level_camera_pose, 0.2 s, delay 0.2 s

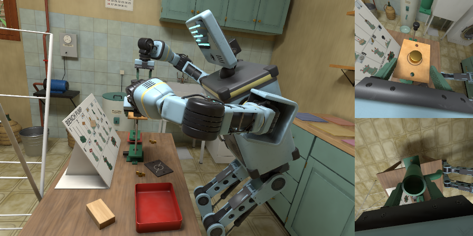R -179 216 1270, 0 100 0, 99 0 15, 58. L -143 305 900, -11 67 74, 99 0 14, 85. Base. Camera 537, 4 32 95, 99 -11 0
R455554567500600500599500515058 L464576475489567574599500514085 B500500500

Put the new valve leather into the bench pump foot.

R455553567500600500599500515048 L464581475490566574599500514075
